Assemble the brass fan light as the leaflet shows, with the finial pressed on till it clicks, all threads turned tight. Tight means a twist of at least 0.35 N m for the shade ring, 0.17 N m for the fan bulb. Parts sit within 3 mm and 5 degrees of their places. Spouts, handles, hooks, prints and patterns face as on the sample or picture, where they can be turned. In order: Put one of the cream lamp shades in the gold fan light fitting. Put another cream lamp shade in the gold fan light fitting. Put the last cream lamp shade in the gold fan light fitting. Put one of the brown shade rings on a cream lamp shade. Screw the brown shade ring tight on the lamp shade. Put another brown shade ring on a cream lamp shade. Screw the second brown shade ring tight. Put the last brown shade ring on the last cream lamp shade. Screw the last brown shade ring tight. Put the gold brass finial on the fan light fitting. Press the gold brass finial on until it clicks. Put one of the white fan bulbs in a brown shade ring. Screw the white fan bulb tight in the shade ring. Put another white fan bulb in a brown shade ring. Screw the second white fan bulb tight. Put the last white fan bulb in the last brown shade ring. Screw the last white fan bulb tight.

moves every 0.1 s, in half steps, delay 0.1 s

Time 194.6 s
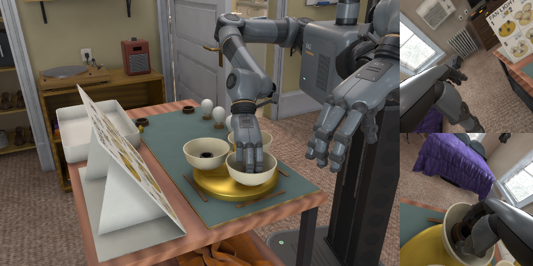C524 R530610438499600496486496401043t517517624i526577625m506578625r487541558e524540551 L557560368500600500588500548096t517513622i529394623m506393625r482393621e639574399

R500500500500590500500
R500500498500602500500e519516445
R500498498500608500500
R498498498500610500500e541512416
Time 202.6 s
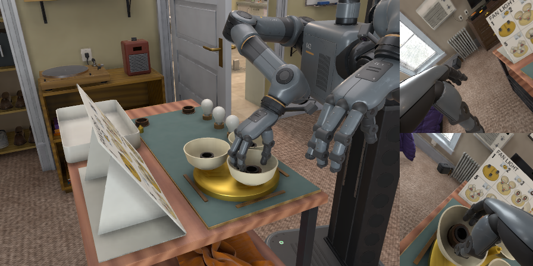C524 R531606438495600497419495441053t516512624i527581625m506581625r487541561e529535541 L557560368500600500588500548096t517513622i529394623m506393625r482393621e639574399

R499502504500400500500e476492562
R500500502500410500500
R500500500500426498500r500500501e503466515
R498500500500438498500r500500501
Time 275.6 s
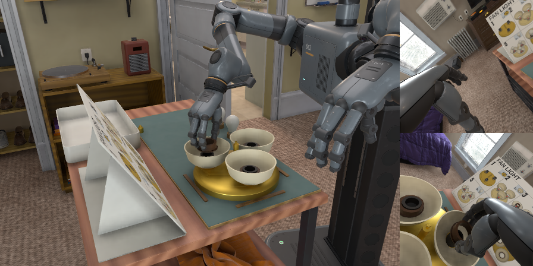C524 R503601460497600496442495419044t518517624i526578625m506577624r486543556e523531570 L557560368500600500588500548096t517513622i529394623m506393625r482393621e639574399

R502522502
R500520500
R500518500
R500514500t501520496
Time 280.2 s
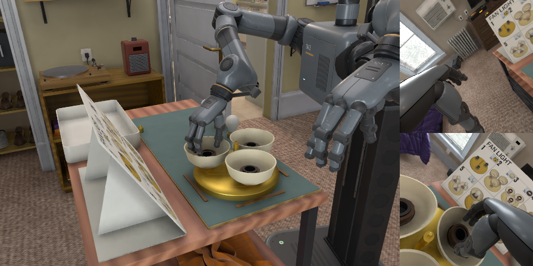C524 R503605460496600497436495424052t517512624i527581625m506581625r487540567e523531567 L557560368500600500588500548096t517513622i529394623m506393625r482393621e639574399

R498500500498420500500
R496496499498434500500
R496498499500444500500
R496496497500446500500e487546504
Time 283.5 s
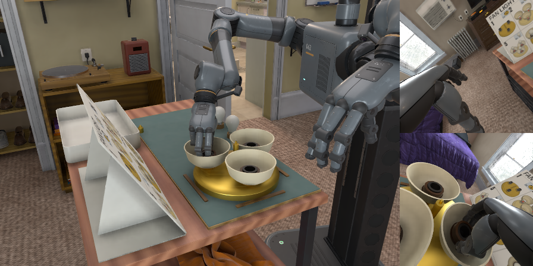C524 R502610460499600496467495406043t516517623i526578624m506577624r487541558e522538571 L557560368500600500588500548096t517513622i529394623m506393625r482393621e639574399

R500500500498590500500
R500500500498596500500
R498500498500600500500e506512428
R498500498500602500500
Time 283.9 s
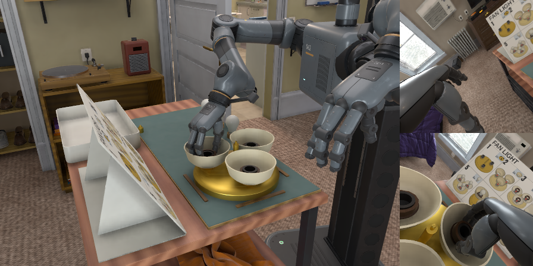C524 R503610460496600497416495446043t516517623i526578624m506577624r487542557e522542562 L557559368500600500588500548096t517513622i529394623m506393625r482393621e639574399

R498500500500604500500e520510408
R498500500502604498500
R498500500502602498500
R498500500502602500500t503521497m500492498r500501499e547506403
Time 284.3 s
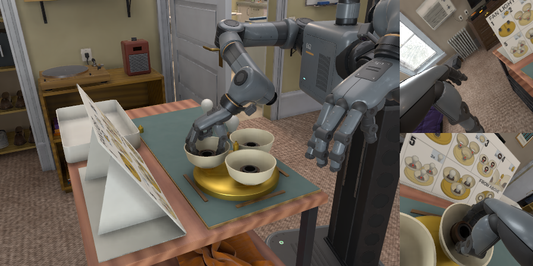C524 R502609460495600501402495519043t516516623i526577624m506576624r487542557e527547542 L557560368500600500588500548096t517513622i529394623m506393625r482393621e639574399

R498500500500588500500e550486412
R500500500500566500500e544482431
R500500502500540498500e531484457
hold
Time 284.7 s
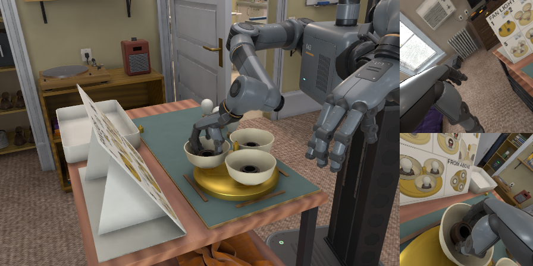C524 R502609460496600503428495569043t516516624i526577624m506576624r486543556e536543528 L557559368500600500588500548096t517513622i529394623m506393625r482393621e639574399

R498498502500504500500
hold
hold
R498500500500498500500t501511498i500495499m500496499
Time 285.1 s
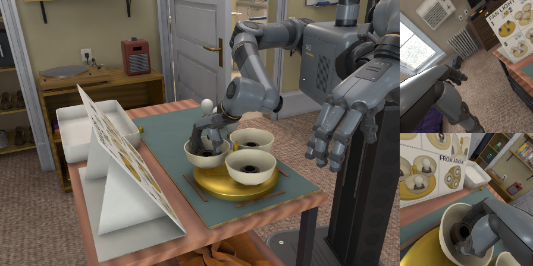C524 R502609460497600504431495572043t517516624i526576624m506576624r486543556e536543527 L557560368500600500588500548096t517513622i529394623m506393625r482393621e639574399

R498498500t500500499i500499500m500499500
R498496502500496500500t500499500i500501500m500501500
R500494500t500499500i500502500m500502500
R500488500500490500500t500499500i500503500m500503500
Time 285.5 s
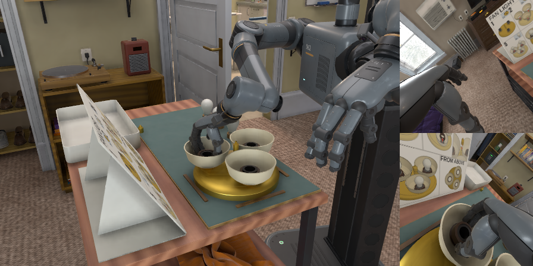C524 R502609460496600504429495571048t516513624i526578624m506577624r486543556e536543528 L557560368500600500588500548096t517513622i529394623m506393625r482393621e639574399

R502484500500480500500t500499500i500503500m500503500
R500482502500458500500t500498500
R500484500500434500500r500499503
R500488502500412502500t501500500m500501500r500498506e462460578
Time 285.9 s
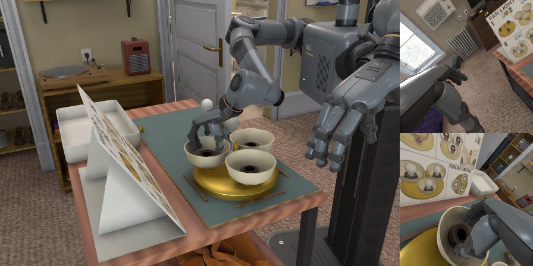C524 R502605460495600503412495546052t516511624i527580624m506580624r486543557e532538535 L557560368500600500588500548096t517513622i529394623m506393625r482393621e639574399

R502496502498398502500r500497506e462464592
R502500502500394500500r500498506
R502502502500392498500t500501500r500499505e472488601
R500500502500390500500
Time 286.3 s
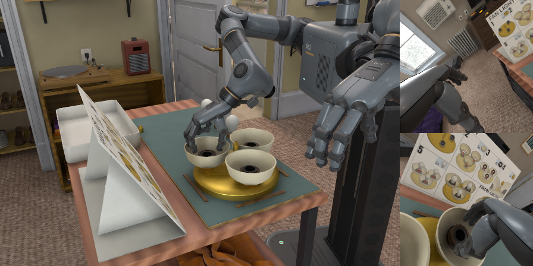C524 R502605460495600499404495472052t517512624i527580624m506581624r487540565e525532555 L557560368500600500588500548096t517513622i529394623m506393625r482393621e639574399

R499502504498392500500e487496587
R500500502498400500500
R500500502500408498500e503476535
R498500500500420498500e510462510
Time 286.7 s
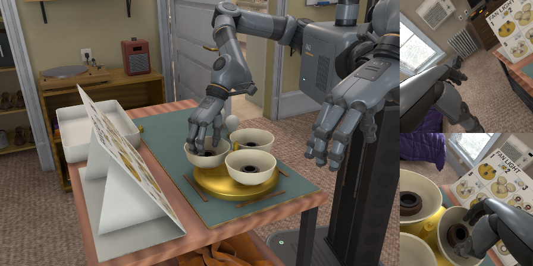C524 R503605460497600497449496414052t517512624i527580624m506581624r487540566e523530569 L557559369500600500588500548096t517513622i529394623m506393625r482393621e639574399

R496498499498434500500
R496498499498444500500
R496498499498446500500e486548508
R498500500500440500500e477598512
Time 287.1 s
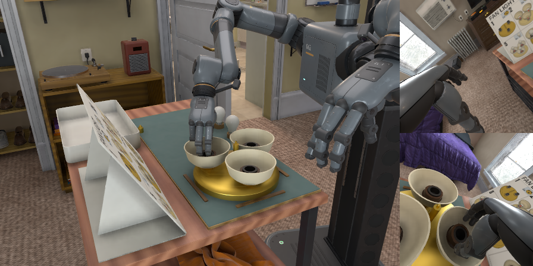C524 R502605460500600495491495401052t517512624i527580624m506581624r487540566e523530569 L557560368500600500588500548096t517513622i529394623m506393625r482393621e639574399

R498502502502430500500e480626496
R498500502500424502500e491618472 Le498500500
R498500500500414502500
R498500500502400500500
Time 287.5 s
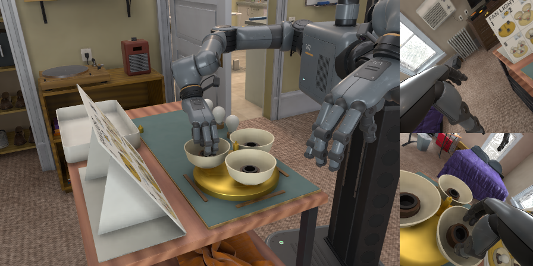C524 R502605460502600495545495411052t517512624i527580624m506581624r487540566e521553564 L556559369500600500588500548096t517513622i529394623m506393625r482393621e639574399

R500504498500406500500e529508383
R503512496500426500500
R500516500502454502500
R502522502502478502500
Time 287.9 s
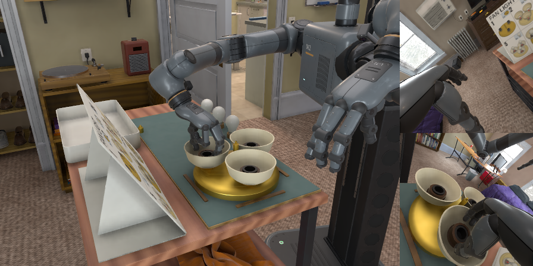C524 R502607459505600497585494448052t517512624i527580624m506581624r487540566e527555542 L557560368500600500588500548096t517513622i529394623m506393625r482393621e639574399

R500516502
hold
hold
hold
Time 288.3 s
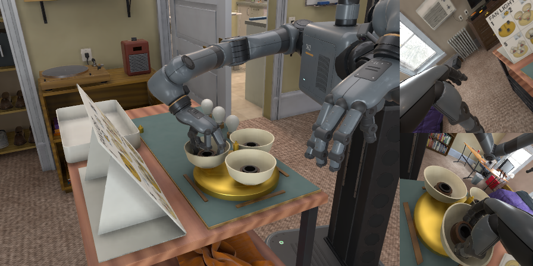C524 R502609460505600497587495450052t517512624i527580624m506581624r487540566e528556540 L557560368500600500588500548096t517513622i529394623m506393625r482393621e639574399

R500500500500502500500t500501500i500499500m500499500
R498500500500504500500t500507500i499494500m500494500
R500500502500506500500i499493500m500493500
R500500502500512500500i500498500m500499500
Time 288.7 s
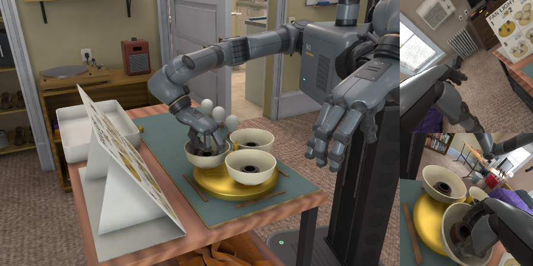C524 R502609460505600497585495448046t517515624i526577625m506577625r487540566e528556542 L557560368500600500588500548096t517513622i529394623m506393625r482393621e639574399

R498500502500530500500t501512499i500496500m500497499r500501498e479498547
R498500502500550500500t502520497i499492499m500493498r500500497
R500500502500574500500m500492498r500500497
R502500500500590500500t502520496i499488498m500489498r500500497e477476610
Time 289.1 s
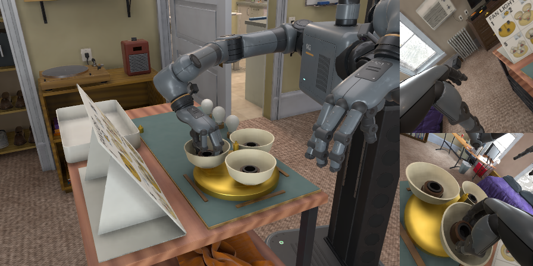C524 R502610460503600497562496421044t517517624i526578625m506578624r487540564e523555557 L557560368500600500588500548096t517513622i529394623m506393625r482393621e639574399

R502500500498588500500r500500497e485450585
R502500500498580500500r500500497e495428556
R500500500500574500500r500500497
R500500500500566500500
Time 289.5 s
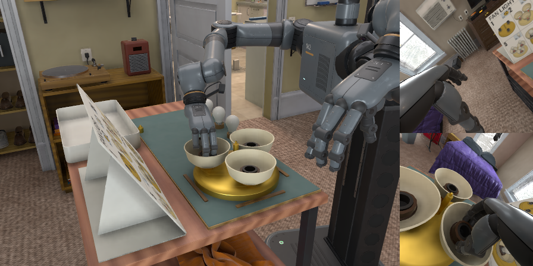C524 R502610460500600496505496400044t517517624i526578625m506577625r487540560e521542570 L557560368500600500588500548096t517513622i529394623m506393625r482393621e639575399

R502502500498560500500r500501498e507452507
R502502500498560498500e497514514
R502502500500576498500e491566515
R500502500500594500500r500501499
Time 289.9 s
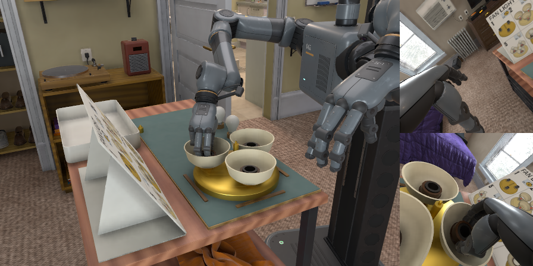C524 R503610460498600496459496409044t516517624i526578624m506577625r487541558e521542572 L557560368500600500588500548096t517513622i529394623m506393625r482393621e639574399

R500500498498602500500
R498500498498604500500
R498500498500604500500e510512418
R496500497502604500500
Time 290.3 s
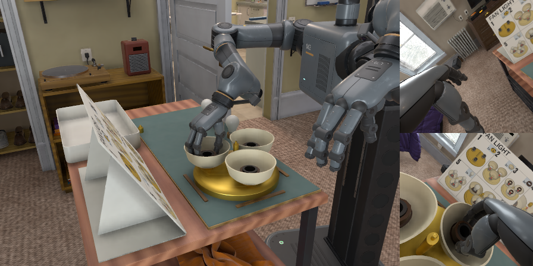C524 R503610460496600497408495461044t517516624i526577624m506576625r487542557e521548561 L557559368500600500588500548096t517513622i529394623m506393625r482393621e639574399

R496500497502602500500e524506401
R498500500502602498500e532506400
R498502500502604498500e542490398
R498502500502602498500e555466397
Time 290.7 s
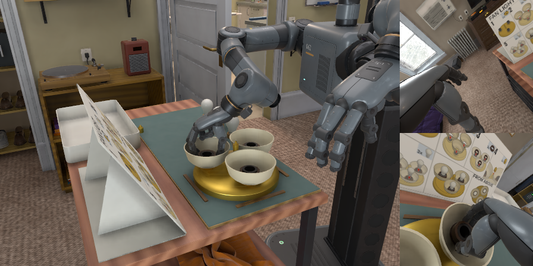C524 R502610460495600501406495534044t516515624i526576624m506575624r487542557e528548541 L557560368500600500588500548096t517513622i529394623m506393625r482393621e639574399

R500500500502582500500e551472414
R500500500502558500500e542484441
R500500502500530498500
R500500502500512498500
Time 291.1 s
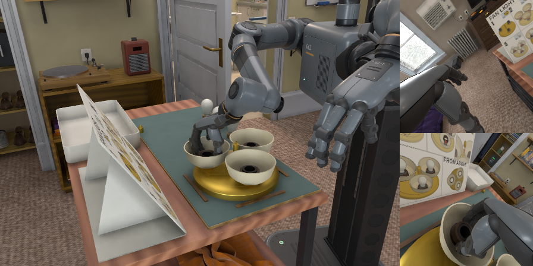C524 R502609459495600503429494571044t516515624i526576624m506576624r487542557e536544528 L557560368500600500588500548096t517513622i529394623m506393625r482393621e639574399

hold
hold
Rt503518497i499493499m500494498r500501499
R498498502500498498500t501507500i500497500m500498500r500501500
Rt500499500i500501500m500501500r500499500
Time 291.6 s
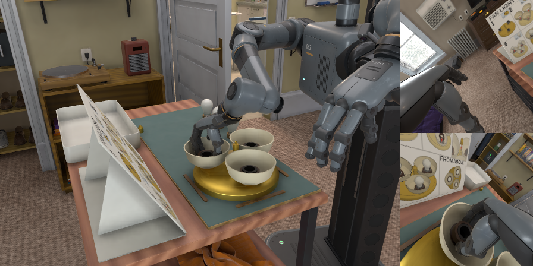C524 R502609459496600503430495571045t516515624i526576624m506576624r486543557e536544528 L557560368500600500588500548096t517513622i529394623m506393625r482393621e639574399

R500496502500496498500t500499500i500501500m500501500r500499501
R500490500502490498500t500499500i500502500m500502500
R502482500502482498500t500499500i500503500m500503500
R502480502500460500500t500498500m500503500e478468539
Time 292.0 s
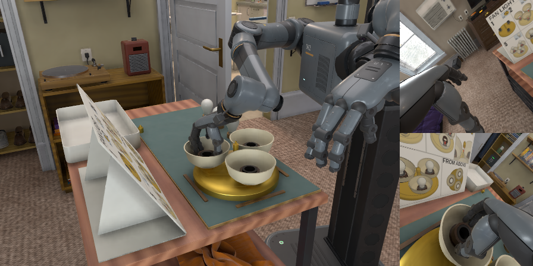C524 R502607459496600504425494566050t515512624i526578625m506578625r487542557e535542529 L557560368500600500588500548096t517513622i529394623m506393625r482393621e639574399

R502482502500434500500t500499500m500503500r500500501e468460559
R502490502500412500500t501500500i500501500r500499505e463462576
R502496502500398500500t501501500i500501500r500499505e462468592
R502500502500394500500r500499506
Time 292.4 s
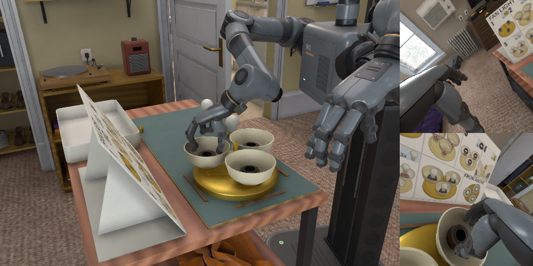C524 R502605460494600501401494511052t516511624i527580624m506581625r487541562e528534545 L557559368500600500588500548096t517513622i529394623m506393625r482393621e639574399

R502500502500392500500r500499504e472484601
R502500502498390498500r500500503
R500502502500392498500r500500502e487496587
R498502502498400500500
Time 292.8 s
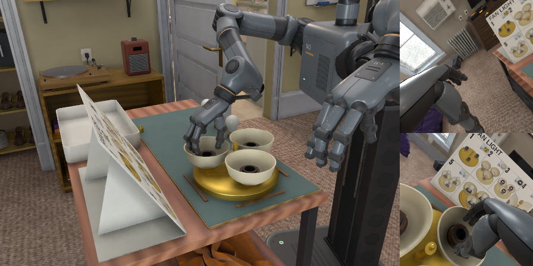C524 R503605460496600498423495436052t516512624i527580624m506581625r487540566e523532564 L557560368500600500588500548096t517513622i529394623m506393625r482393621e639574399

R498502502498408500500e503476535
R498500500500420500500
R496496499500434500500
R496498499498444500500
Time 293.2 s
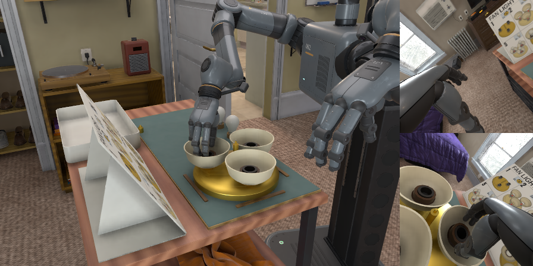C524 R503606460498600496472496404052t516512624i527580624m506581625r487540567e524527568 L557560368500600500588500548096t517513622i529394623m506393625r482393621e639574399

R496498497498446500500e487546506
R498500498500440500500e478598510
R498500502502430500500e480626496
R497500504502424500500e493618474
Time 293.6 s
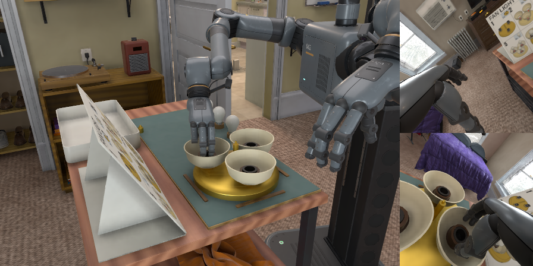C524 R502605460501600495517495402052t516512624i527580624m506581625r487540567e521544569 L557559368500600500588500548096t517513622i529394623m506393625r482393621e639574399

R498500502500414500500
R498500498500400500500
R501504496500408500500e529504383
R502512498500426500500
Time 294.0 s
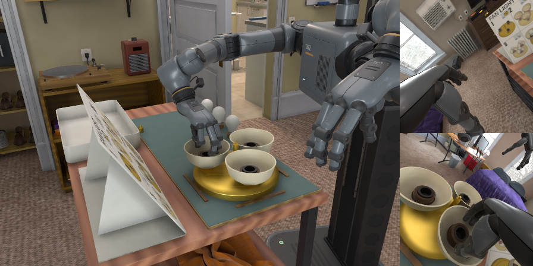C524 R502606460505600496573494432052t516512624i527580624m506581625r487540567e524555551 L557560368500600500588500548096t517513622i529394623m506393625r482393621e639574399

R500516500502454502500
R502522502502478502500
R500516502
hold
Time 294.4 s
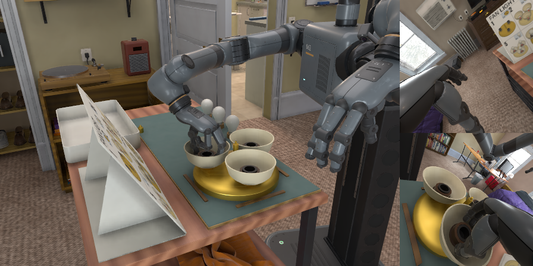C524 R502609460505600497587494450052t516512624i527580624m506581625r487540567e528555540 L557560368500600500588500548096t517513622i529394623m506393625r482393621e639574399

hold
R500500500
Rt501501500i500499500m500499500
Rt501507500i499493500m500493500
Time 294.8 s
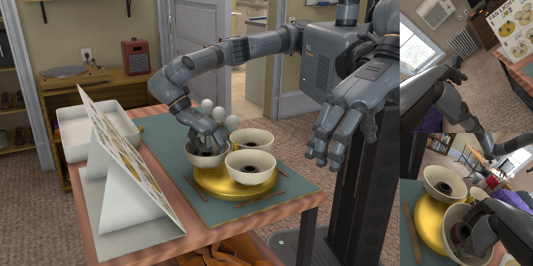C524 R502610460505600497586495450052t516512624i527580624m506581625r487540567e528555540 L557560368500600500588500548096t517513622i529394623m506393625r482393621e639574399

R498500500500504500500t500512500i499490500m500489500
R498500500500506500500t500504500i500499500m500499500
R498500502500510500500t500509498i500497499m500497498r500500498
R498502502500524500500t501517497i500493499m500494498r500500497
